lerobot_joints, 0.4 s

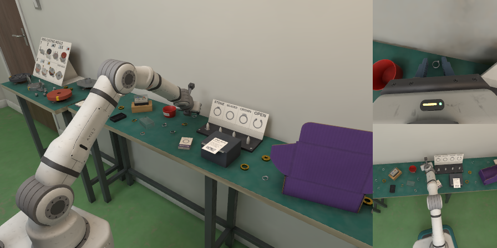R joints 8 46 81 -117 -13 -73, 849 -72 831, 74 9 -67, 12 -99 -1, 35. Torso joints 352. Base. Camera -222 -592 1442, 77 41 -50, 45 -89 -3
{"j1.pos": 8.5, "j2.pos": 45.9, "j3.pos": 81.3, "j4.pos": -116.6, "j5.pos": -13.0, "j6.pos": -73.0, "grip.pos": 31, "t1.pos": 352.4, "forward.pos": 0.0, "left.pos": 0.0, "turn_left.pos": 0.0}

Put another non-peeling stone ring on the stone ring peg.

{"j1.pos": 8.4, "j2.pos": 47.8, "j3.pos": 80.8, "j4.pos": -110.4, "j5.pos": -12.3, "j6.pos": -79.2, "grip.pos": 31, "t1.pos": 352.4, "forward.pos": 0.0, "left.pos": 0.0, "turn_left.pos": 0.0}
